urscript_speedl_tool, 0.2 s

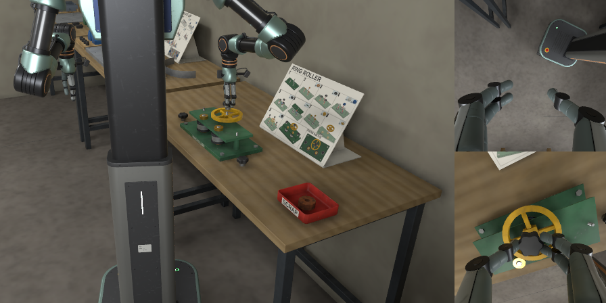R 23 674 1789, 0 100 0, 19 0 -98, 30, tips 0 -24 145, 12 23 146, -12 23 147. L -589 646 1756, 0 100 0, 45 0 -89, 55, tips 0 37 145, 12 -35 147, -12 -36 147. Base. Camera 1687, 1 45 89, 100 -3 0

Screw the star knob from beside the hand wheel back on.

speedl(in_tool([-0.014, 0.016, -0.001, 0.00, 0.01, -0.31]), a=5) # right
rq_move(224) # right
set_thumb([0.000, 0.000, 0.000]) # right
set_index([0.000, 0.000, 0.000]) # right
set_middle([0.000, 0.000, 0.000]) # right
speedl(in_tool([-0.002, 0.002, 0.000, 0.00, 0.00, 0.00]), a=5) # left
rq_move(141) # left
set_thumb([0.000, 0.000, 0.000]) # left
set_index([0.000, 0.000, 0.000]) # left
set_middle([0.000, 0.000, 0.000]) # left
set_base([0.000, 0.000, 0.00])
